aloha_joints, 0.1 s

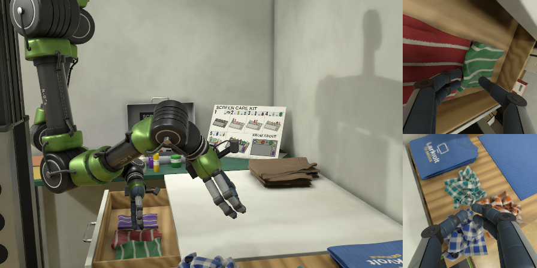R joints 41 0 119 47 -99 73, 487 -442 1009, 51 -24 -83, -36 -93 5, 8, tips 0 -13 146, 12 11 147, -12 12 147. L joints 24 -23 92 68 -100 66, 269 117 773, 3 -55 -83, 12 -83 55, 30, tips 0 24 145, 12 -23 146, -12 -23 146. Torso joints 699. Base. Camera 292 -1324 1326, 14 98 -17, 99 -14 -2
[0.424, -0.408, 1.604, 1.179, -1.746, 1.157, 0.24, 0.000, 0.024, 0.145, 0.012, -0.023, 0.146, -0.012, -0.023, 0.146, 0.716, 0.001, 2.076, 0.816, -1.728, 1.269, 0.06, 0.000, -0.013, 0.146, 0.012, 0.011, 0.147, -0.012, 0.012, 0.147, 0.699, 0.000, 0.000, 0.000]

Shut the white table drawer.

[0.288, -0.388, 1.617, 1.184, -1.645, 1.281, 0.24, 0.000, 0.024, 0.145, 0.012, -0.023, 0.146, -0.012, -0.023, 0.147, 0.716, 0.001, 2.076, 0.816, -1.728, 1.269, 0.06, 0.000, -0.013, 0.145, 0.012, 0.012, 0.147, -0.012, 0.012, 0.146, 0.699, 0.000, 0.000, 0.000]
